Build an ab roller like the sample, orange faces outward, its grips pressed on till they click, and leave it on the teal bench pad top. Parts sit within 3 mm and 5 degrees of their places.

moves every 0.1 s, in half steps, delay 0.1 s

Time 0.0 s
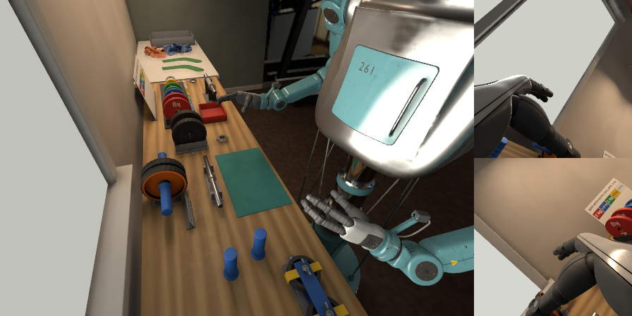C541 R495601446443498418418494557096t515488623i521606624m504606625e606577482 L550599331446492584574542552096t515512623i521394624m504394625e656586313

hold
B497497497
B491488491
B482477483
B473467475
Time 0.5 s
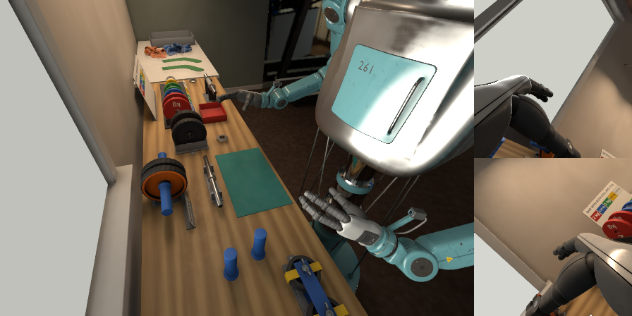C541 R497600452441498419419493559096t515488623i521606624m504606625e608577485 L549599335447492585575542551096t515512623i521394624m504394625e656586315

B467460469
B464457466
B464457466
B466459468
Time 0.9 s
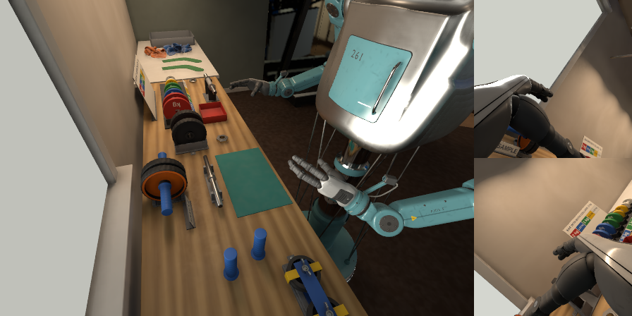C541 R510601491433498426426494567096t515488623i521606624m504606625e625577512 L550599370457492590580542542096t515512623i521394624m504394625e653586338

B471465473
B478473479
B486484487
B495494495
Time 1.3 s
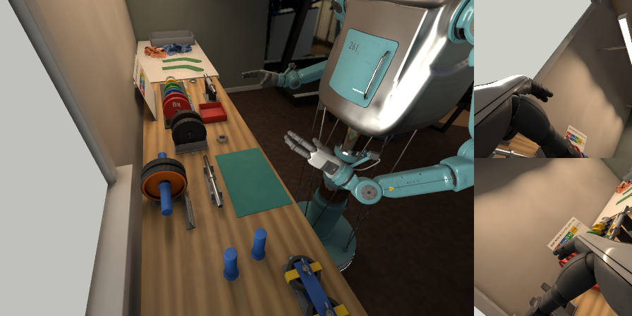C541 R521601514428497431431494572096t515488623i521606624m504606625e636577527 L552599391463493593583542536096t515512623i521394624m504394625e652586351

hold
hold
hold
hold
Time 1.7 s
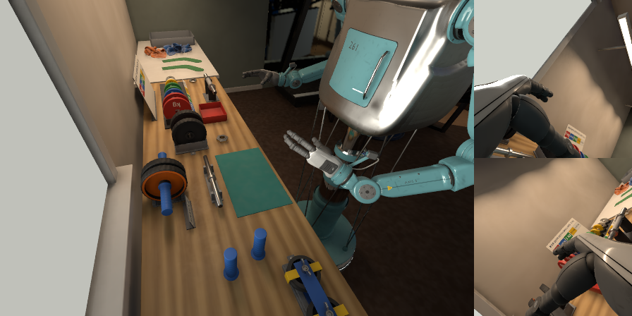C541 R520601513428498431431493572096t515488623i521606624m504606625e636577527 L551599389463492593583542536096t515512623i521394624m504394625e652586351

hold
hold
R498500498
R490498497502502498500t500506501i500494501m500494500 L492502503496498498500t500494501i500506501m500506500
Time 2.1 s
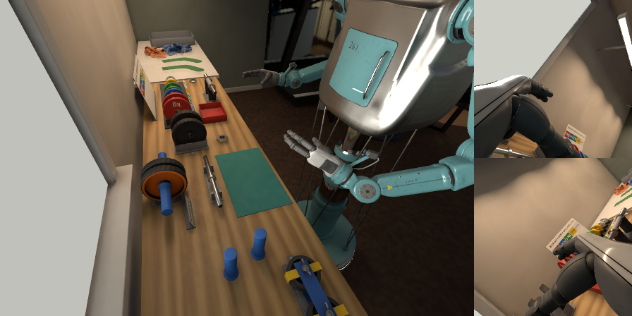C541 R520601513428498431431493572096t515488623i521606624m504606625e636577527 L551599390463492593583542536096t515512623i521394624m504394625e652586351

R475496492503504494500t500511501i500489501m500488500 L484502505492496499500t500489501i500511501m500512500
R455492486507506487500t500511501i500488501m500488500 L473504509488492497500t500489501i500512501m500512500
R436488480510510481500t500512500i500488500m500488500 L461508514481486494500t500488500i500512500m500512500
R419484475514512477500t500505500i500498500m500498500 L450510519475484492500t500493501i500503500m500502500
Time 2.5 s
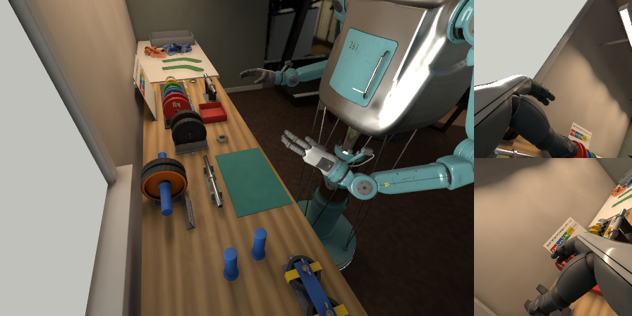C541 R511599511425507434434496575077t515501624i521592626m504593625e632581523 L546600392458502591582543537077t515499624i521408626m504407625e650587352

R409480472515514472500t500515501i500491501m500495500 L444510519471482491500t501474499i500515500m500508499
R405478471515516470500t500503500i500499500m500498500 L440510520469482491500t500497500i500502500m500504500
R407478471515516470500t500503500i500497500m500495500e404542439 L442510522469482491500t501483498i500512499m500508499
R413476470517516470500i500499499m500496500e394528462 L442510522469480491500t499509500i500497500m500501501
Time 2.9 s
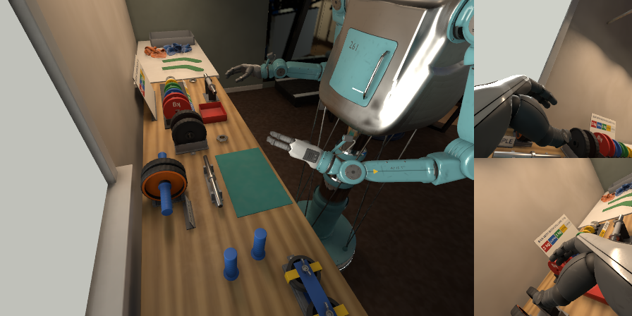C541 R494596505422527443441499581064t515509625i521587626m504589625e620589514 L534603395449521583580546538056t516486625i521416626m504413625e646588353

R417474470515516470500t500507500i500497500e384514489 L444508521469480491500t499508500i500496500m500499501
R419472471515516470500t502530495i499482498m500490498e376502504 L444508521469482491500
R423470473515516468500t500506500i500495500m500497500e373492492 L444508519469484491500m500499500
R427468473515516468500t500491500i500504500m500501500e371482478 L444508519469484491500
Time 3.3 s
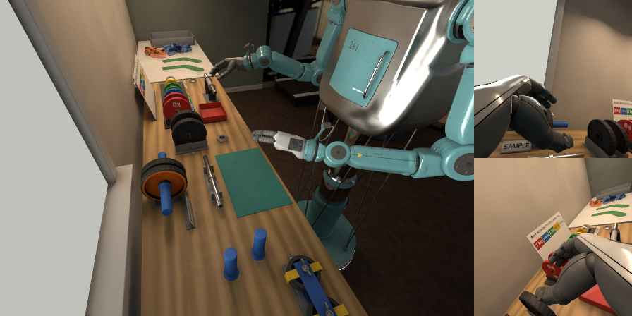C541 R474590499425552458452502588037t516526623i520575625m504581624e589592509 L520606400440545566578550538065t515493625i521413626m504413626e636590355

R431466470515516468500e373470472 L446506519471482491500
R433464472515516470500e375458472 L445506517469482491500
R437462474513514471500e382450463 L446504519469484489500
R445462475511514473500e397446455 L447502517469486487500
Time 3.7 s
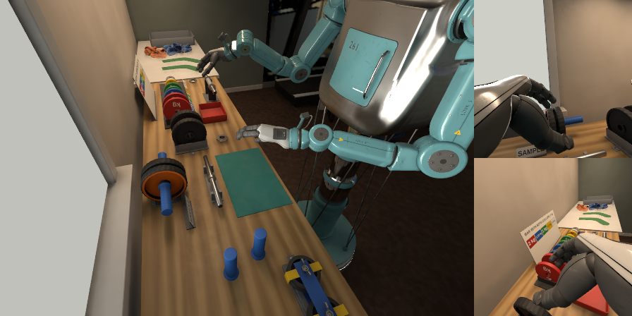C541 R461584494433569472462501593061t515509624i521585626m504585625e569586504 L509608403436560548577552536066t515493625i521413626m504413626e626590357

R454466476510512475500e415444456 L449500515469486487500
R466474481508508481500e437450472 L451496515469486487500
R479482488507504487500e459464490 L453494516471486487500
R490490497503504494500e476478502 L453492516470486485500
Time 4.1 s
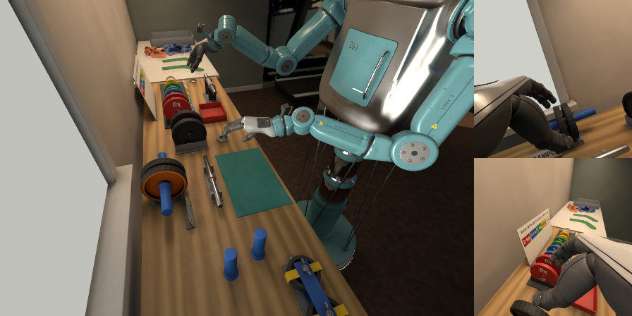C541 R453578490444581482469500595062t515508624i521585626m504585625e550575496 L498608405439575526579553532066t515493625i521413626m504413626e611587361

R496496498e489490509 L453492514470486485500
L455488512470488485500
L459488514470488483500
L465488511472490485500e441466538
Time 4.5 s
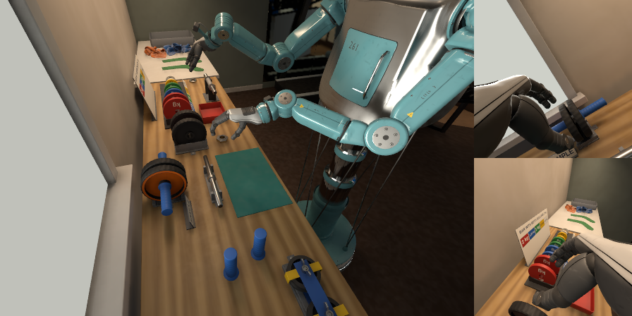C541 R452578490445582483471500596062t515508624i521585626m504585625e547572497 L489606407447585503582550529066t515493625i521413626m504413626e597583370

L471488511477492488500e446464525
L480490506483494492500e459468516
L486494503489496493500e473478511
L494498501e486488503
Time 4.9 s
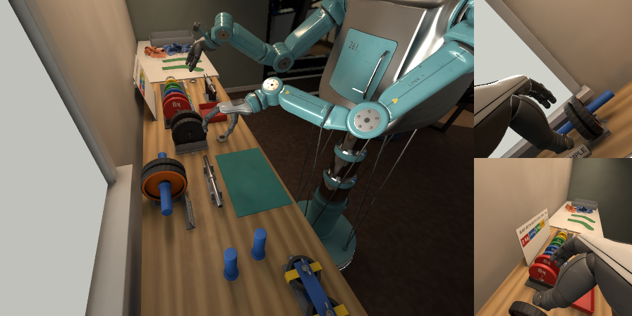C541 R452578490445582483471500596062t515508624i521585626m504585625e547572497 L484604408454588487584548526066t515493625i521413626m504413626e586576376

hold
hold
R500500500 L500500500
hold
R500506500e501510490 L500506500e493500493
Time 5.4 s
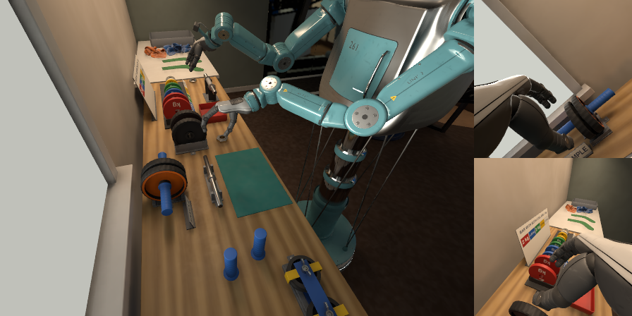C541 R452578490445582483471500596062t515508624i521585626m504585625e547572497 L483604408455588486585547526066t515493625i521413626m504413626e584574376

R500518500e504524480 L500518500e486506483
R500532500e506540473 L500532498e482516478
R498544500e506548473 L498544498e484528483
R498554498e508552475 L500554500e493540495
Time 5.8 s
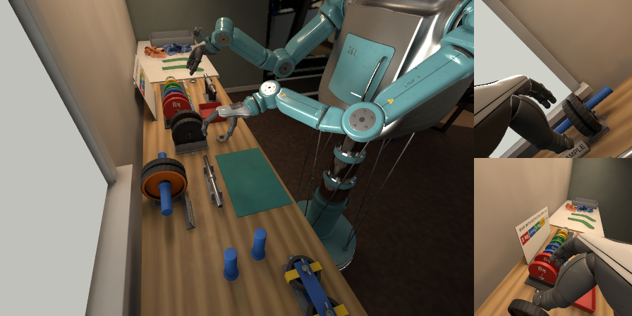C541 R452583490445582483471500596062t515508624i521585626m504585625e548577493 L483609408455588486585547526066t515493625i521413626m504413626e582576374

R500552500e506550477 L500552502e498544500
R502544500e504548482 L500544500e498544500
R500540500e500546484 L500540500e498544498
R500542500e501546486 L500542500e498544498
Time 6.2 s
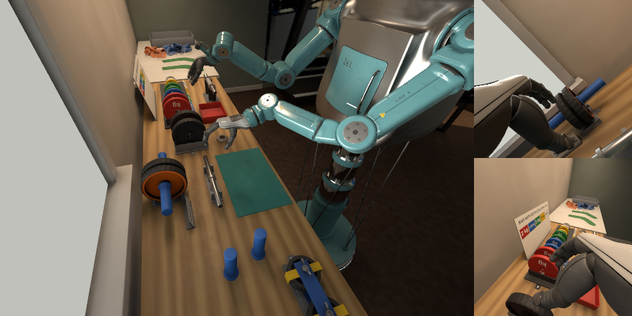C541 R452593490445582483471500596062t515508624i521585626m504585625e549587489 L483620408455588486585547526066t515493625i521413626m504413626e581585373

R500540500e499544486 L500540500e496544496
R500540500e499544486 L500538500e496544496
R500540500e499544486 L500540500e498546498
R500540500e498544484 L500540500e498546498
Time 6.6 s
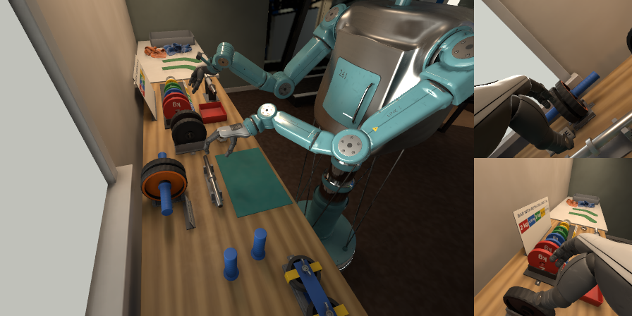C541 R452602490445582483471500596062t515508624i521585626m504585625e549597486 L483629408455588486585547526066t515493625i521413626m504413626e580594372

R500542500e500544484 L500542500e496546496
R500540500e498544484 L500540500e496544496
R500540500e498544482 L500540500e496544496
R500538500e498542480 L500538500e496544496
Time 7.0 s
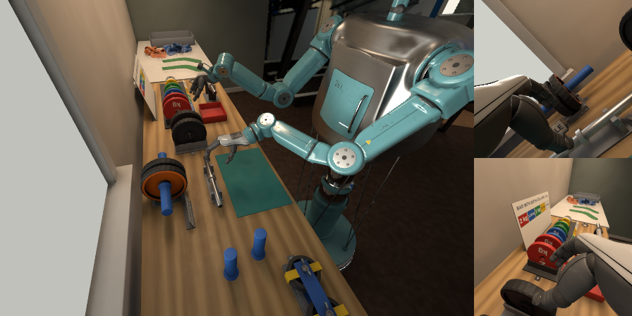C541 R452611490445582483471500596062t515508624i521585626m504585625e549607482 L483638409455588486585547526066t515493625i521413626m504413626e580604371

R500536500e498542478 L500536498e496544496
R500528500e496540476 L500528500e493544495
R500516500e496528474 L500516500e493532495
Re498510480
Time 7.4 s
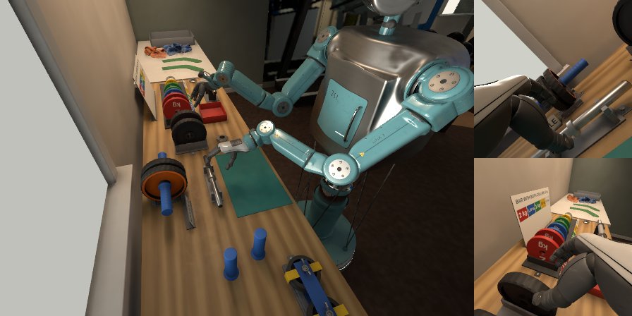C541 R452618490445582483471500596062t515508624i521585626m504585625e549616478 L483645408455588486585547526066t515493625i521413626m504413626e579614370

hold
hold
hold
hold
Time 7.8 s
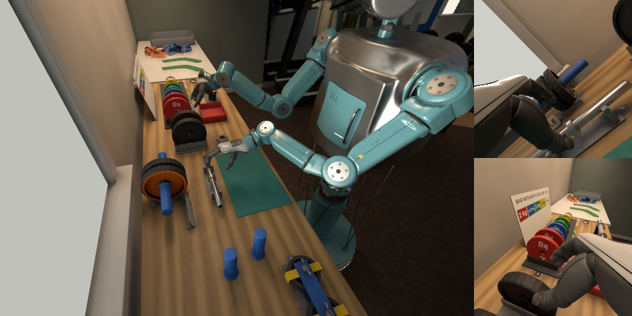C541 R452618490445582483471500596062t515508624i521585626m504585625e549617475 L483645408455588486585547526066t515493625i521413626m504413626e578615370

R498506498t500504500i500497500m500496500 L498508500t501497500i500503500m500504500
R494512497t500506500i500496500m500495500e499504514 L494514499t501496500i500504500m500505500
R487522495i500496500e496504526 L489524495i500504500m500505500
R483528494t500505500i500495500m500495500e495504531 L485530493t500497500i500504500m500505500
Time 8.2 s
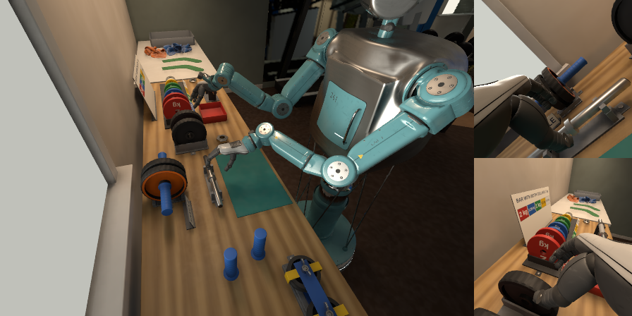C541 R451620489445582483471500596054t515512624i521582626m504581625e548617476 L482647408455588486585547526060t515491625i521416626m504417626e578616370

R479534492500498500500t500504500i500495500m500495500e493502531 L483538494500498500500t500496500i500505500m500505500
R477538492t500504500i500495500e493500529 L481542492m500505500e489492509
R479532494t500504500i500495500m500495500e492498521 L481538494t500496500i500505500m500506500e482484504
R484524496t500504500i500494500m500496500e494496517 L485530495t500496500i500505500m500506500e482482502
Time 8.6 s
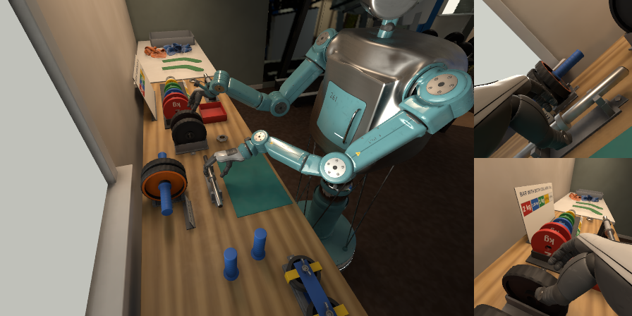C541 R446627488445582483470500595044t516517624i521577626m504576625e547618483 L479655406456588485584547526050t515487625i521421626m504422626e577615372

R492514497t499504500i500494500m500496500e495496515 L490520497t500496500i500506500m500506500e486486501
R496508498t499504500i500494500m500496500e495498513 L494510499t500496500i500506500m500506500e492490499
Rt500504500i500494500m500496500 Lt500495500i500506500m500506500
Rt500504500i500494500m500496500 L500502498t500495500i500506500m500506500
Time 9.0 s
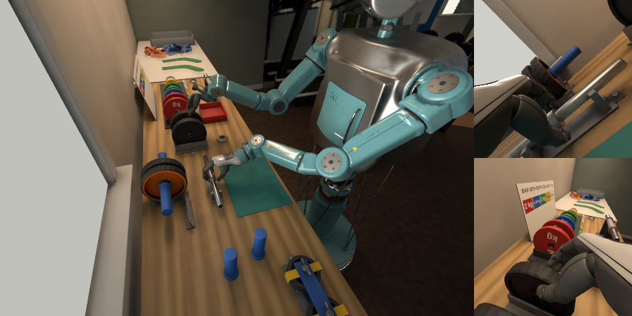C541 R444630487445582483470500595032t515522625i521569626m504570625e545617486 L477658406455588486584547526037t515482625i521429626m504430626e574611373

Rt500505500i500494500m500496500 Lt500495500i500506500m500500499
Rt500505500i500494500m500496501 Lt500495500i500506500
Rt500500499i500499500m500496501 Lt500494499i500501499
Rm500495500 Lt500496499i500504499m500502500
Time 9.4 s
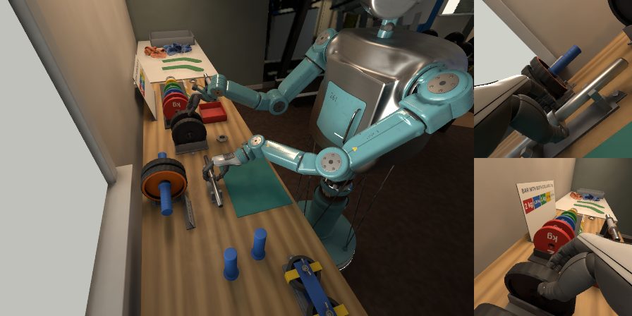C541 R444630487445582483470500595026t515525625i521565626m504566626e545617486 L476659406456588486584547526031t515478625i521433626m504430625e574611373

Rm500494499 Lt501490497i500509497m500505499
Rt500507499i500494498m500499499 Lt501483496i499515496m500507498
Rt501515497i500489497m500498498 Lt501481495i499516496m500507498
Rt502522495i500486496m500496498 Lt502481495i499513496m500507498
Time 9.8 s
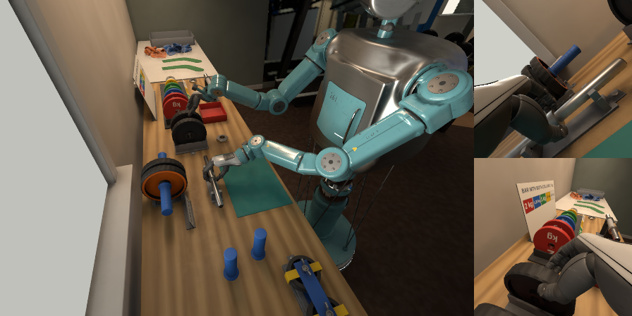C541 R444630487445582483470500595025t515524624i521563625m504564626e546617486 L477659406456588485584547526025t515475624i521438625m504431625e574612373

R500498500t502522495i499486496m500494498 Lt503481495i499509497m501509497
R500494500 L500496500t503484496i499507498m501508498
R500486500t502520494i499485495e493494513 L500492500t503486497i499506499m501507498e495492492
R500468500m500493497e486490523 L500480500t503484496i499507498m500508498e493490487
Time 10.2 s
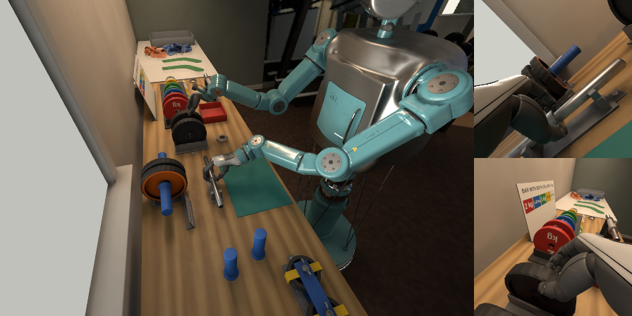C541 R444629487446582483470500595023t515526624i521563626m504564625e545617486 L477659406456588485584547526025t514475624i521438625m504431625e574612373

R500452502e481484528 L502468504500500502500t503482495i499509497m500508497e495492484
R500440500500496504500e479482536 L509460515500502504500t503481495m500509497
R500434500501490506500e483484536 L519452526501504506500t502486497i500505499m500506498
R498436498501482510500e490492527 L532456543499506508500t502484496i500506498m500507497
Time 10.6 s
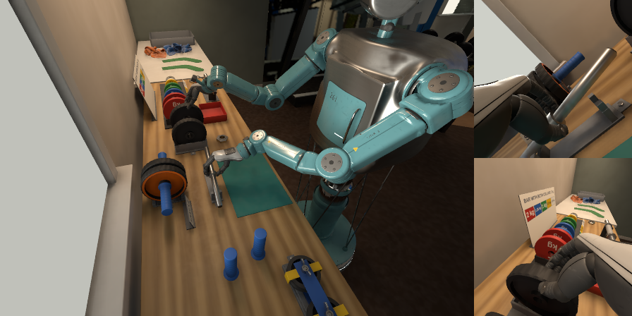C541 R444619487444581482468499595022t515526624i521563626m504564625e542614492 L478652408454588486584548525025t515475624i521438625m504432625e573610370

R493440495500476516500e498498524 L546466560497508510500t502482495i500507497
R491446489500472518500e502500526 L559478577497508512500t500481495i500510497m501508497
R489446487500468518500 L568488586497510512500
R490446483498464516500 L571492588497512512500i499509497
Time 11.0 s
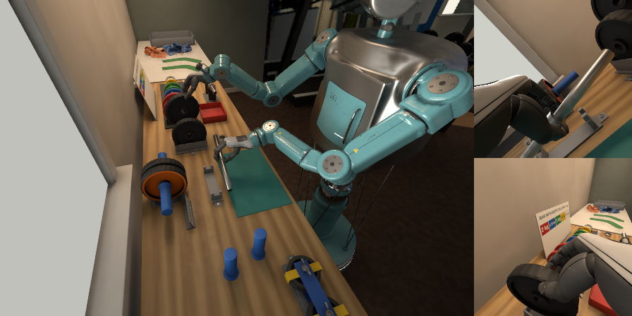C541 R442606485440575472451494587022t515526624i521563626m504564625e541613498 L488645422446583488581555520025t517475624i521438625m504433625e575613371

R490444479497464514500 L570492584497512512500
R494444474499462510500 L565492574497510510500
R499448470499462508500 L554494561499508508500e513510527
R507454467501462506500 L536496543499506506500e506504520
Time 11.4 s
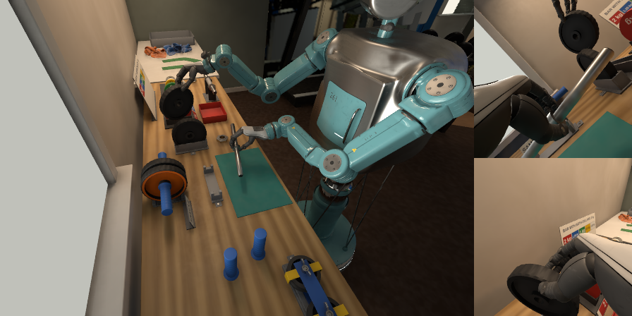C541 R441593478445569453428490568022t515526624i521563626m504564625e539610504 L503643440438578491577563512025t516475624i521438625m504433625e581618379

R513462465502462502500 L523496526498504504500e503502512
R521470462504462500500 L511498511
R526478457506462497500m501495498
R534484455510462497500e492484521
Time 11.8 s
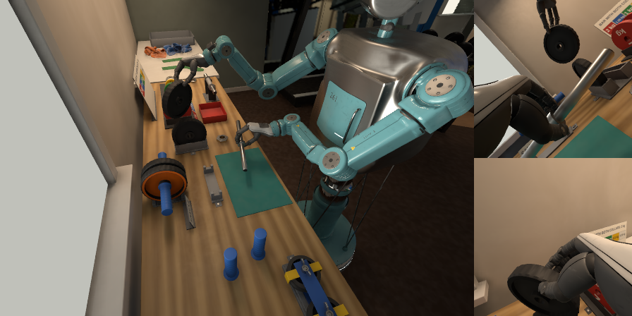C541 R445587469460571441412488545022t515526624i521563626m504564625e536607507 L506643444436577492576564510025t516475624i521438625m504433625e581618381

R540492452512462497500e494484525
R543502450514464497500e495490515
R547508445516464497500
R549512441516464497500 Lt499481494
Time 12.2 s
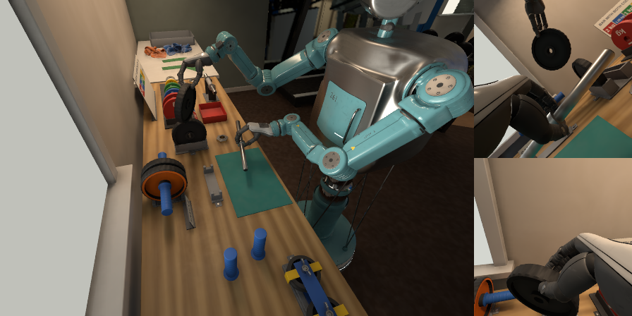C541 R454587460476577441403487522023t515526624i521563626m505564625e535604510 L506643444436577492576564510025t516475624i521438625m504433625e581618381

R550514439518466496500
R552518435520466498500
R552522433520466500500
R550524431520468500500
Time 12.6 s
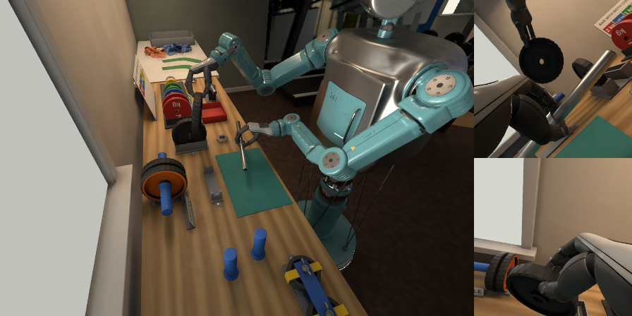C541 R465591446492585448401487494023t515526624i521563626m505564625e534604508 L506643443436577492576564510025t515475624i521438625m504433625e581618381

R550522429520468502500
R550522429518466504500
R548524429518466504500 Lt500481495i500508498
R546524431519466506500
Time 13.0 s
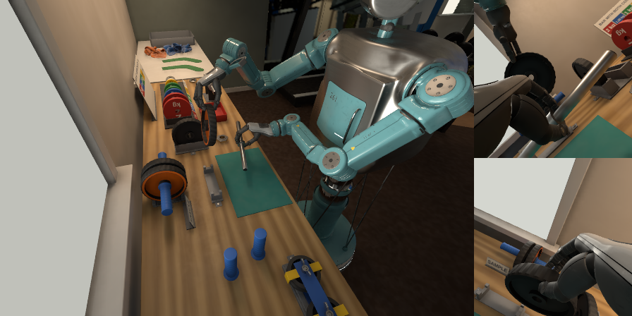C541 R477597432501592461406488469023t515526624i521563626m505564625e533604503 L506643443436577492576564510025t515475624i521438625m504433625e581618381

R546522429517466508500
R544522432515466509500
R542520434515466511500
R541520440513466511500
